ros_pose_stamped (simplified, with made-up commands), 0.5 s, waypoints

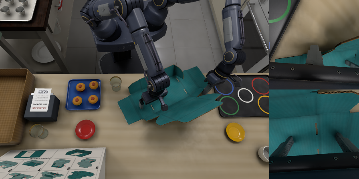R 572 -50 15, 1 0 -100, 14 -99 0, 109. L 620 215 48, 26 -38 -89, 12 -90 42, 0. Base. Camera 834 -274 875, -37 17 -91, 32 94 5
right_pose: {position: {x: 0.5724, y: -0.0503, z: 0.0148}, orientation: {x: -0.998, y: -0.069, z: -0.003, w: 0.000}}
right_gripper: {position: 0.1095}
left_pose: {position: {x: 0.6203, y: 0.2153, z: 0.0481}, orientation: {x: 0.968, y: 0.088, z: 0.114, w: 0.207}}
left_gripper: {position: 0.0000}
base: {forward: 0.0000, left: 0.0000, turn_left: 0.000}

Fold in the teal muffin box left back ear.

right_pose: {position: {x: 0.5713, y: -0.0506, z: 0.0061}, orientation: {x: -0.997, y: -0.075, z: -0.002, w: 0.000}}
right_gripper: {position: 0.1100}
left_pose: {position: {x: 0.5670, y: 0.1700, z: 0.0503}, orientation: {x: 0.969, y: 0.092, z: 0.155, w: 0.167}}
base: {forward: -0.0002, left: -0.0002, turn_left: 0.000}
